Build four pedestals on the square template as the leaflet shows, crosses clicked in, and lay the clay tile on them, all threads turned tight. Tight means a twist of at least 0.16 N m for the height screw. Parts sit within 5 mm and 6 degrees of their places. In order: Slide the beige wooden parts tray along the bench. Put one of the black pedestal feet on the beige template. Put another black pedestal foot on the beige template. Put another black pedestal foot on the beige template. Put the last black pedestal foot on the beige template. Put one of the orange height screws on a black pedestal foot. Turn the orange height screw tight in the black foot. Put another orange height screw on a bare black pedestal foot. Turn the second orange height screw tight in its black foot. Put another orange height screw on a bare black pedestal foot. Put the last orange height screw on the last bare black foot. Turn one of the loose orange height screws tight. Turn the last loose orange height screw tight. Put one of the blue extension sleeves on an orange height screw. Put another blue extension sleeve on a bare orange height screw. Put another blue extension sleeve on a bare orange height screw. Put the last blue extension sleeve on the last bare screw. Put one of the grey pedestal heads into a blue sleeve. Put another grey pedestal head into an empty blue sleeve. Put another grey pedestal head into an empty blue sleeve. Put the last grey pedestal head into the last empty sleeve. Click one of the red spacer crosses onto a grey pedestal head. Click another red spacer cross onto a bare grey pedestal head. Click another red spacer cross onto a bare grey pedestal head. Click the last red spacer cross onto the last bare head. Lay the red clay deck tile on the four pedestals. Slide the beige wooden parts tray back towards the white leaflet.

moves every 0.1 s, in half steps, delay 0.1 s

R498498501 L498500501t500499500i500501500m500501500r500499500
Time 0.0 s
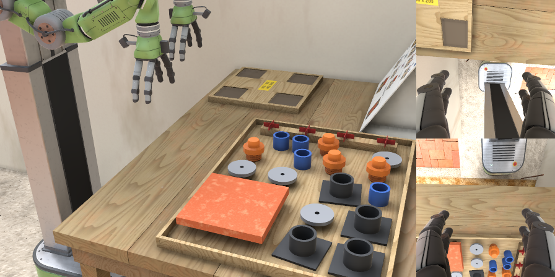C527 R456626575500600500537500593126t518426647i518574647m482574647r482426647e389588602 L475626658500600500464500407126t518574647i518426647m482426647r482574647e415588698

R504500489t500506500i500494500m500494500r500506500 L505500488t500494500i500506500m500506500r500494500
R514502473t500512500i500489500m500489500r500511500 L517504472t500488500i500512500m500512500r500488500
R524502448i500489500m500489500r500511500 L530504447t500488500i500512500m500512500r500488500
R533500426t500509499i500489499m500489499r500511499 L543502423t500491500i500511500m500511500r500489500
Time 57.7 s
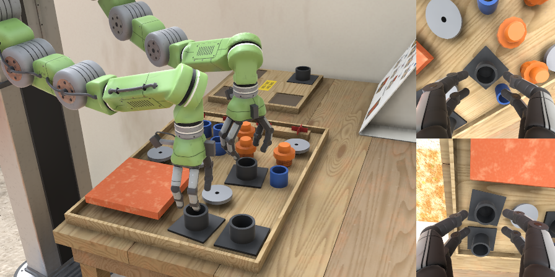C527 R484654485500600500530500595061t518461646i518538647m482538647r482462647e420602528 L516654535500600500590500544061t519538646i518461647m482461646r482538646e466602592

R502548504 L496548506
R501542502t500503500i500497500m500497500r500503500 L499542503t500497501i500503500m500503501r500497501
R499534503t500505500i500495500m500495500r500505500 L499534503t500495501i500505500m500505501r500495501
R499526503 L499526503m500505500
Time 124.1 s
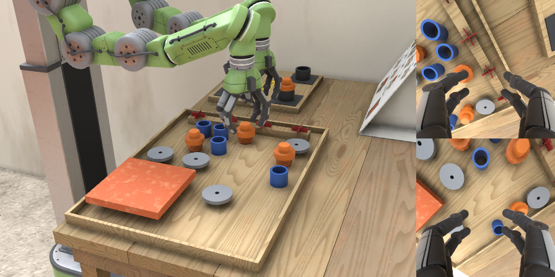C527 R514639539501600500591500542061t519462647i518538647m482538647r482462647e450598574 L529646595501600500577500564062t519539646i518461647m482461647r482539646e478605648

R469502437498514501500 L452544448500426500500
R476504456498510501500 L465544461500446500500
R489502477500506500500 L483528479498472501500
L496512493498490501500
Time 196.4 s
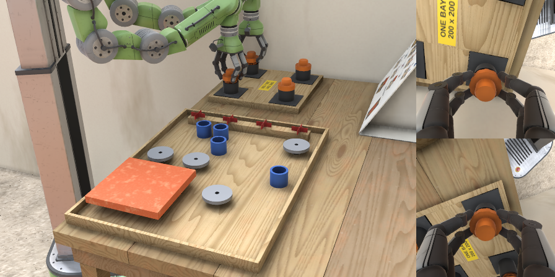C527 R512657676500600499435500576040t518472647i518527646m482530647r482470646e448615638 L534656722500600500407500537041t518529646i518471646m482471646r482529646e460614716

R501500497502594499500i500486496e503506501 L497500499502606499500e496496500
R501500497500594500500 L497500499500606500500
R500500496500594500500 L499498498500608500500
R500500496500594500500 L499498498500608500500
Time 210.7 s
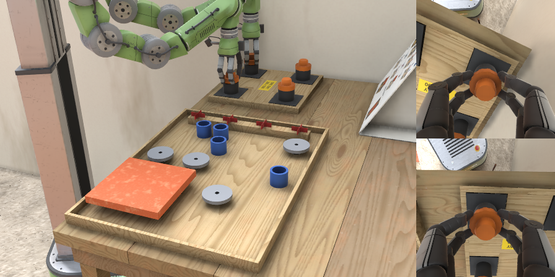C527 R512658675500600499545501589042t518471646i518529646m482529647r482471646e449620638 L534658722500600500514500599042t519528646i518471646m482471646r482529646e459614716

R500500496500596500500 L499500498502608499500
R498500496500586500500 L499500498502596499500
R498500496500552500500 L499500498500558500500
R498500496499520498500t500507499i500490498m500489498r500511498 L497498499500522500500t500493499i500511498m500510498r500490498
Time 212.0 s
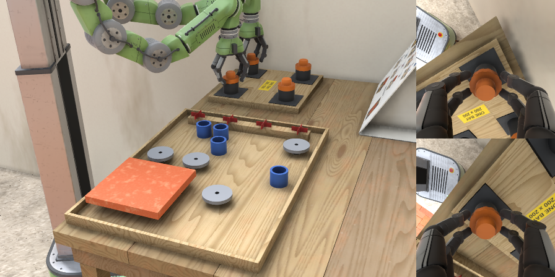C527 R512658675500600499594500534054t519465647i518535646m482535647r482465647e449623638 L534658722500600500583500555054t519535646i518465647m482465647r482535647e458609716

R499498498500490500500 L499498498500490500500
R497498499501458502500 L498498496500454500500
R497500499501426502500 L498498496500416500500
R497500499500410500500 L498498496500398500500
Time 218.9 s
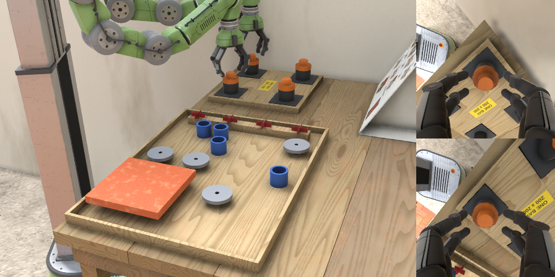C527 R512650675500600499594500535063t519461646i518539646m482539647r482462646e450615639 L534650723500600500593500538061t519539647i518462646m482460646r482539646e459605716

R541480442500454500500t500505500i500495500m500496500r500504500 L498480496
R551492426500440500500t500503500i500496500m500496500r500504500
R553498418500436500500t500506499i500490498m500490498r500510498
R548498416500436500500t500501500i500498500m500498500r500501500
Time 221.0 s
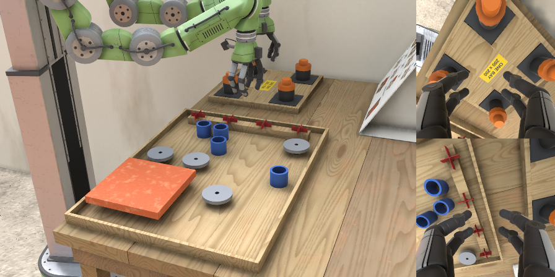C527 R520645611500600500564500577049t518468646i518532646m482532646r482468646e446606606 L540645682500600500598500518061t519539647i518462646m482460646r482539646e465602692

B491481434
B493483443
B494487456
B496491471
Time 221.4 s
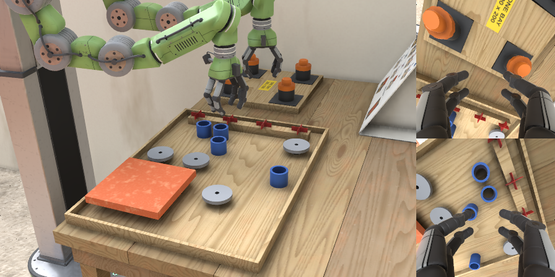C527 R504644579500600500577500563049t518468646i518532646m482532646r482468646e431605587 L536645645500600501600500499061t519539647i518462646m482460646r482539646e465602668

hold
hold
hold
hold
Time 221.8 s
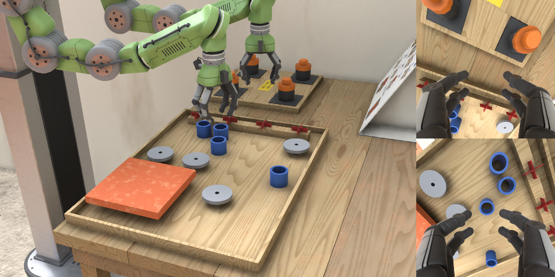C527 R498644570500600500581500559049t518468646i518532646m482532646r482468646e426605583 L534645635500600501600500494061t519539647i518462646m482460646r482539646e464602661

hold
hold
hold
hold
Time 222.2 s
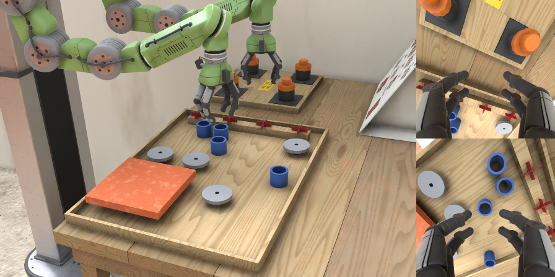C527 R499645571500600500581500559049t518468646i518532646m482532646r482468646e426605583 L535645635500600500600500494061t519539647i518462646m482460646r482539646e464602662

hold
hold
R499516503
R500532504500498500500
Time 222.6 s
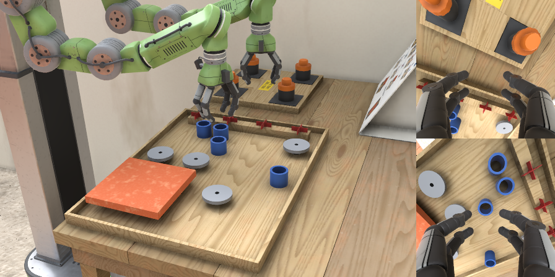C527 R499645571500600500581500559049t518468646i518532646m482532646r482468646e426605583 L535645635500600500600500494061t519539647i518462646m482460646r482539646e464602662

R500542504
R499538503
R498524501
hold
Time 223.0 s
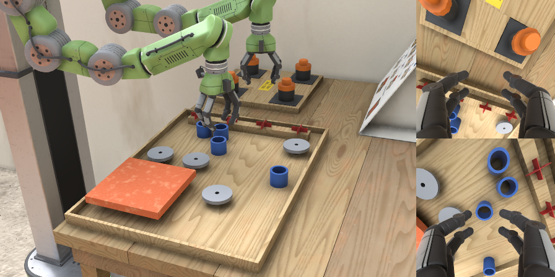C527 R499652572499600500580501560049t518468646i518532646m482532646r482468646e426610583 L535645635500600500600500494061t519539647i518462646m482460646r482539646e464602662

hold
hold
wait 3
R494512496
R493528495
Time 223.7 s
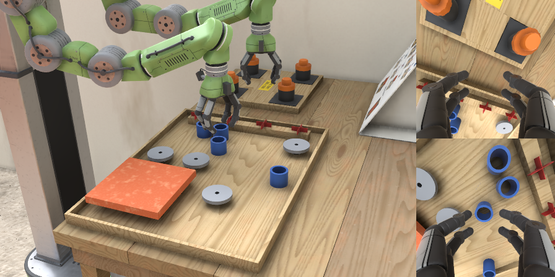C527 R499653572500600500580500560049t518468646i518532646m482532646r482468646e426611583 L535645635500600500600500494061t519539647i518462646m482460646r482539646e464602662

R494544496
R496552497t500502500i500498500m500498500r500502500
R497550499t500504500i500496500m500495500r500505500
R497540499t500504500
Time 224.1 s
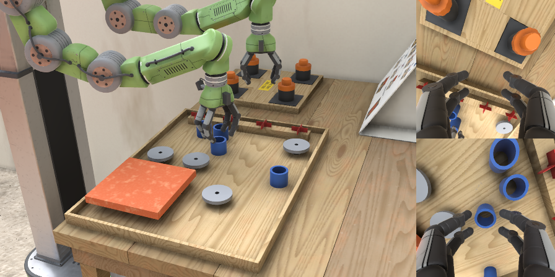C527 R499662571499600500580501560048t518468646i518532646m482532646r482468646e424615583 L535645635500600500600500494061t519539647i518462646m482460646r482539646e464602662

R498522501t500504500i500496500m500496500r500504500
Rt500504500i500496500m500496500r500504500
Rt500504500i500496500m500496500r500504500
Rt500504500i500496500m500496500r500504500
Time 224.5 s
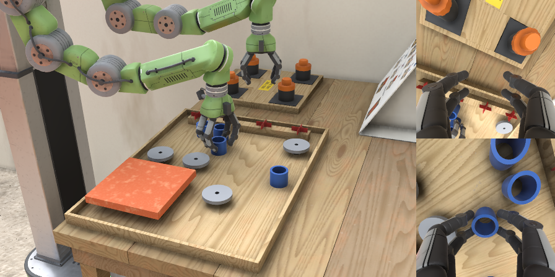C527 R499667571500600500580501560039t518473646i518528646m482527646r482473646e423618583 L535645635500600500600500494061t519539647i518462646m482460646r482539646e464602662

Rt500504500i500496500m500496500r500504500
Rt500504500i500496500m500496500r500504500
R497496499t500501500i500496500m500496500r500504500 L497496499
R497478499t500502499i500496499m500496499r500504499 L497482499
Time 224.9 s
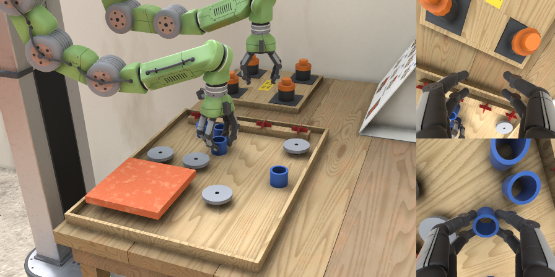C527 R499667571500600500580500560031t518477646i518524646m482523646r482477646e423618583 L535645635500600500600500494061t519539647i518462646m482460646r482539646e464602662

R497456499t500509497i500487496m500487496r500513496 L498466501
R498428501t500516494i500479492m500478491r500522491 L496458502
R497410499500502500500t500517494i500477491m500476490r500524490 L495460498500498500500t499497500i500503500m500503500r500497500
R498398487500504500500r500522491 L487474482500488500500t499495500i500505500m500505500r500495500
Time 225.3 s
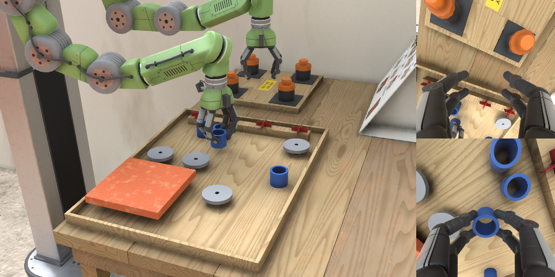C527 R499659571500600500580500560027t518479646i518522646m482521646r482480646e424615583 L535640635500600500600500494061t519539647i518462646m482460646r482539646e465598662

R498402472500506500500m500478491 L479488461500474500500t500495500
R498418454500510500500 L465498437500458500500t500496500i500504500m500505500r500495500
R496440442501512502500 L451500419500444500500t500497500i500504500m500504500r500496500
R495466431501514502500 L441500411500436500500t500493499i500510499m500510499r500490499
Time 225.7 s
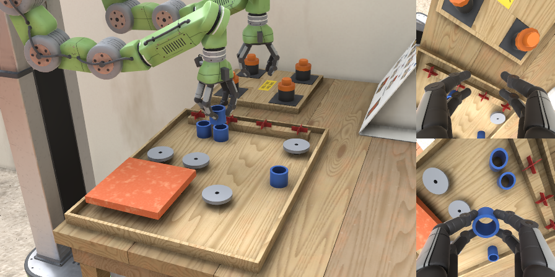C527 R499640566500600499583500556026t519480646i518521646m482520646r482480646e427603580 L531636628500600500599500512052t518534647i518466646m482465646r482534647e464598658

R492488428500516500500 L435498409500432500500t500499500i500501500m500501500r500499500
R489498427500516500500 L430498412500432500500t500501500
R488498430500516500500 L426502414498432501500
R487498433498514501500 L426516422498434501500
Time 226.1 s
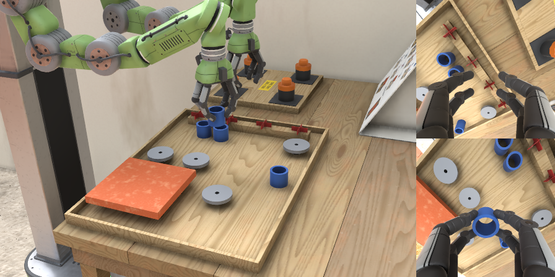C527 R498636551500600500588500547026t519480646i518521646m482520646r482480646e428599573 L518636609501600501583499556045t518531647i518470646m482469646r482530646e458601650

R487498437497514499500 L431534431498438501500
R488498448499512498500 L441556449498450501500r500501500
R489498463499508498500 L456568464498464501500
R494498483 L476562483500480500500
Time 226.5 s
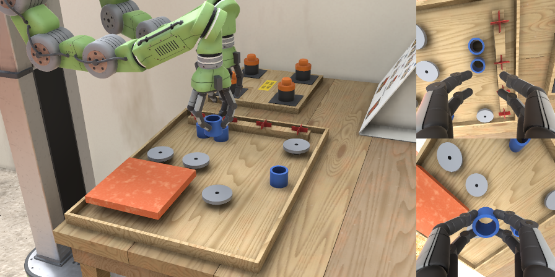C527 R495636538500600500593500538026t519480646i518521646m482520646r482480646e428599567 L504643594501600500552499586048t518532647i518468646m482468646r482532646e452609644

L492546497
L499524503
L499508503498500501500
L499498503
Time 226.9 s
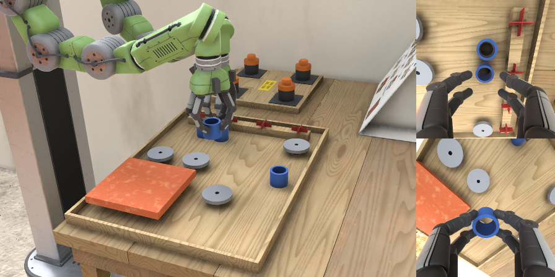C527 R495636535500600500593500537026t519480646i518521646m482520646r482480646e428599566 L501654592500600501544499590048t518532647i518468646m482468646r482532646e450617644

R496498502
Re495460503 Le493460508
Re494460501 Le488432512
hold
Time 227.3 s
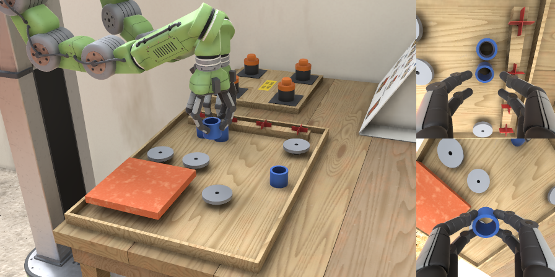C527 R495636535500600500593500537026t519480646i518521646m482520646r482480646e428599566 L502654592500600501544499590048t518532647i518468646m482468646r482532646e450614644

hold
hold
hold
Re494460501
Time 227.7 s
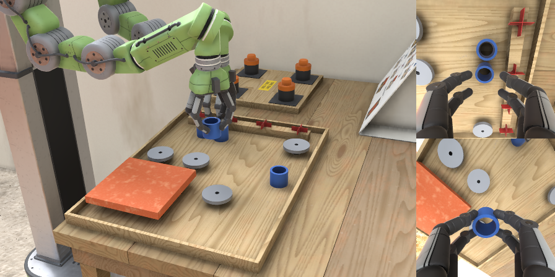C527 R495636535500600500593500537026t519480646i518521646m482520646r482480646e428599566 L501654592500600500544500590048t518532647i518468646m482468646r482532646e448609646

Re495460503
R497496504 L497498504
hold
R497498504
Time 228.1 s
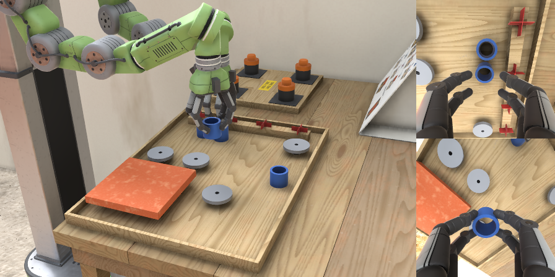C527 R495636535500600500593500537026t519480646i518521646m482520646r482480646e428599566 L501654592500600500544500590048t518532647i518468646m482468646r482532646e448609646

R497498504 L499498503
hold
L499500503
L496512500
L493526499
L493542499
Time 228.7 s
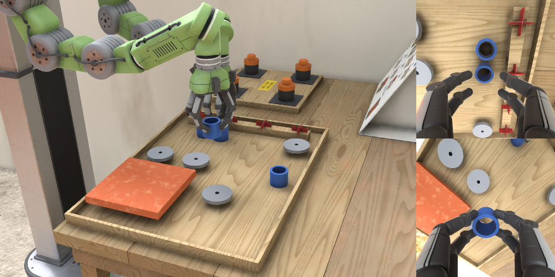C527 R495636536500600500593500537026t519480646i518521646m482520646r482480646e428599566 L501655592500600500544500590048t518532647i518468646m482468646r482532646e448609646

L497550499t500497500i500503500m500503500r500497500
L498548501t500495500i500505500m500505500r500495500
L499538503t500495500
L499522503t500495500i500505500m500505500r500495500
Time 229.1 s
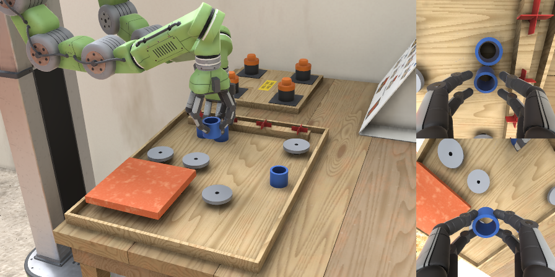C527 R495636536500600500593500537026t519480646i518521646m482520646r482480646e428599566 L501664591500600501544500590044t518530647i518470646m482470646r482530646e447614646

Lt500495500i500505500m500505500r500495500
Ri501478491m501478491r501521491 Lt500495500m500505500r500495500
Ri501478491m501478491r501521491 Lt500495500i500505500m500505500r500495500
Ri501478491m501478491r501521491 Lt500495500i500505500m500505500r500495500
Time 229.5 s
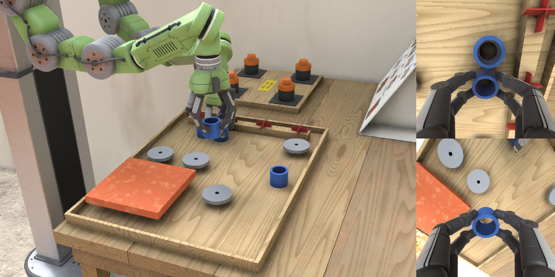C527 R495636536500600500593500537025t519480646i518521646m482520646r482480646e428599566 L501667592500600500544500590032t518524647i518476646m482475646r482525646e447615646

Ri501478491m501478491r501521491 Lt500499500m500499500r500495500
Ri501478491m501478491r501521491 L499496503t500496499i500504499m500504499r500496499
Ri501478491m501478491r501521491 L499478503t500490496i500513495m500514495r500487495
Ri501478491m501478491r501521491 L498456501t500483493i500522491m500524491r500479491
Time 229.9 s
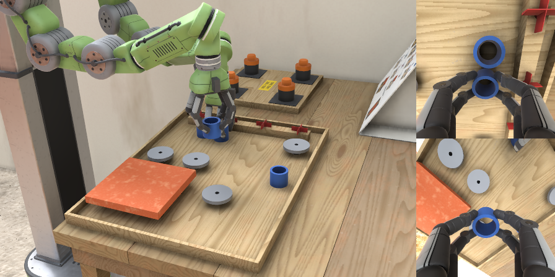C527 R495636536500600500593500537025t519480646i518521646m482520646r482480645e428599566 L501667592500600500544500590029t518522647i518477647m482476647r482522647e447615646

Ri501478491m501478491r501521491 L498430501t500482493i500525490m500526490r500476490
R498498505i501478491m501478491r501521491 L500410504m500524491
R504498522500490500500i501478491m501478491r501521491 L512400512500502500500t499484494
R511498546500480500500i502478491m502478491r502521491 L528402524500504500500
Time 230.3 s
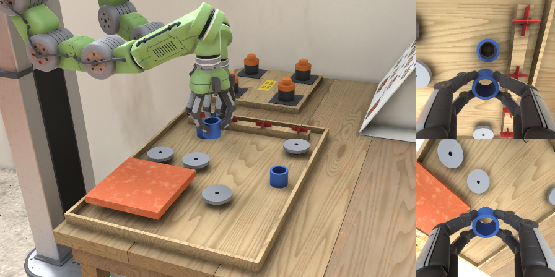C527 R495636536500600500593500537025t519480646i518521645m482520646r482480645e428599566 L501654592500600500544500590024t519519646i518480646m482479646r482520646e448610646

R518498573500466500500i502478491m502478491r502521491 L546418540500506500500
R521498597500456500500i502478491m502478491r502521491 L559440553501506502500
R521498610500450500500i502478491m502478491r502521492 L567468565501506502500
R517498616500446500500i502478491m502478491r502521492 L570488570500506500500
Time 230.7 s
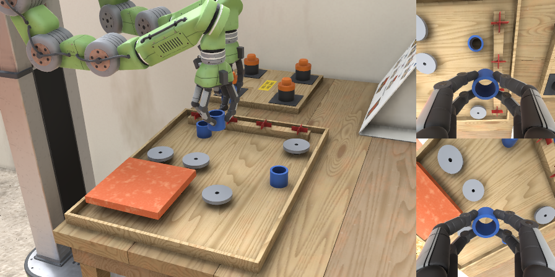C527 R498636549500600500583500556025t519480646i518521645m482520646r482480645e429599573 L510638599500600500547500588024t519519646i518480646m482479646r482520646e453598647

R512498619500444500500i502478491m502478491r502521491 L568498576500508500500
R505500620501444502500i502478491m502478491r502521491 L565498577501508497500
R500498618501444502500i502478491m502478491r502521491 L559498580501508497500
R494498614502446499500i502478491m502478491r502521491 L557496581501506497500
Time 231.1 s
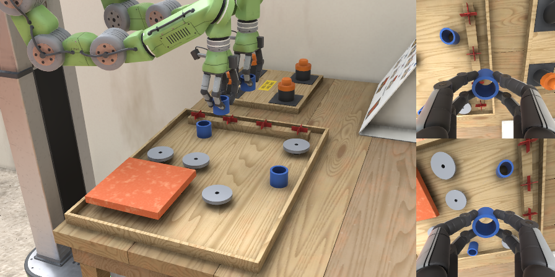C527 R502636574500600499554501584025t519480646i518521645m482520646r482480645e429598584 L524636614500600500552500586024t519519646i518480646m482479646r482520646e461595652

R488498608502448499500i502478492m502478492r502521492 L553498581500506500500
R487500600502452499500i502478492m502478492r502521492 L547498577500506500500
R488498580500462500500i502478491m502478491r502521492 L535498563502506499500
R488498557501472502500t499515494i502478491m502478491r502521491 L523498547
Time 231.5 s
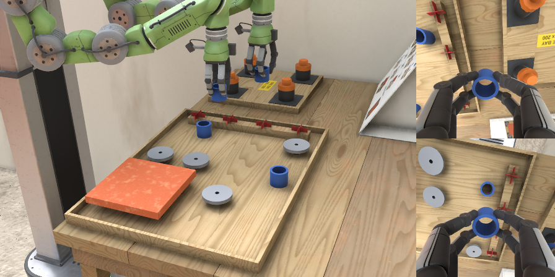C527 R500636597500600499519501598025t519480646i518521646m482520646r482480645e427598594 L536636631500600500556500583024t519519646i518480646m482479646r482520646e467594659

R490498529503484501500i502478491m502479491r502521491 L510498524501502497500
Ri502478491m502479491r502521491e489464501 Le500478504
Ri502478491m502478491r502521492
Ri502478491m502479491r502521492
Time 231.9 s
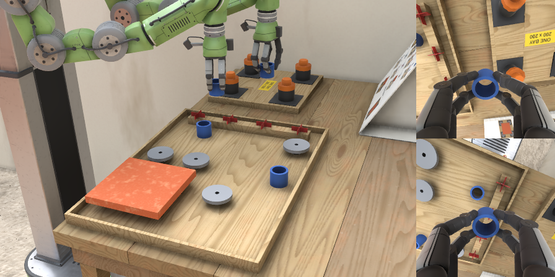C527 R499636605499600500506500600025t518480646i518521646m482520646r482480645e425595597 L540636637500600500557500582024t519519646i518480646m482479646r482520646e469593662

Ri502478491m502479491r502521491
Ri502478491m502479491r502521491 Le503482501
Ri502478491m502479491r502521491 Le503482501
Ri502478492m502479492r502521492
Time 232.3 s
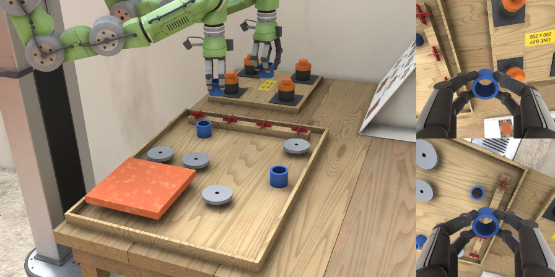C527 R499636604500600500506500600025t518480646i518521645m482520646r482480645e425593597 L540636637501600500557499582024t519519646i518480646m482479646r482520646e468593662

R496498497i502478492m502479492r502521492 L495498498
Ri502478492m502479492r502521492
Ri502478491m502479491r502521491 Le502482499
Ri502478491m502479491r502521491 L497498499
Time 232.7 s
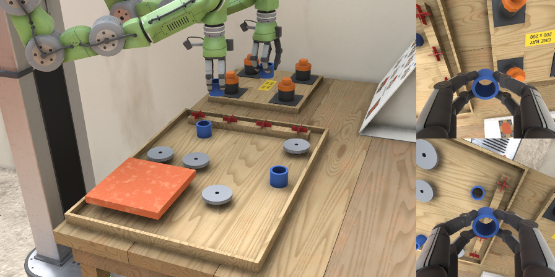C527 R499636604500600500506500600025t518480646i518521646m482520646r482480646e425593597 L539636637501600500557499582024t519519646i518480646m482479646r482520646e468593662

Ri502478491m502479491r502521491 Le504486500
Ri502478491m502479492r502521492
Ri502478491m502479492r502521492 L497498499500500500500
R497498499i502478491m502479492r502521492 B500501504
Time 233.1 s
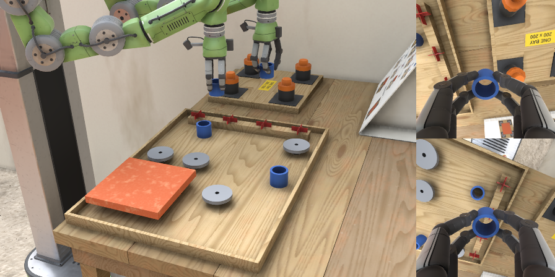C527 R499636604500600500506500600025t518480646i518521646m482520646r482480645e425593597 L540636637500600500557499582024t519519646i518480646m482479646r482520646e468591662

Ri502478491m502479491r502521492 B501504515
Ri502478491m502479491r502521492 B502507531
Ri502478491m502479491r502521491 B502511546
Ri502478491m502479492r502521492 B502515559
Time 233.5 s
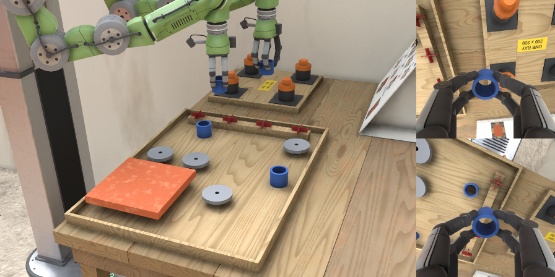C527 R502636612500600501500499600025t518480646i518521646m482520646r482480646e428593600 L541636647501600501552499585024t519519646i518480646m482479646r482520646e468591667

R498498505497500499500i502478491m502479492r502521492 B503517567
Ri502478491m502479492r502521492 B503518572
Ri502478491m502479492r502521492 B503518572
R496498497i502478491m502479491r502521491 B503517568
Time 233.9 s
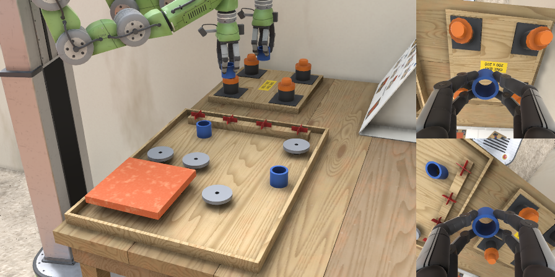C527 R510636645500600499481501598025t518480646i518521646m482520646r482480646e438593616 L541637687500600500535500594024t519519646i518480646m482479646r482520646e466591689

Ri502478491m502479491r502521491 B502514560
Ri502478491m502479492r502521492 B502512549
Ri502478491m502479492r502521492 B501508534
Ri502478491m503479492r503521492 B501504517
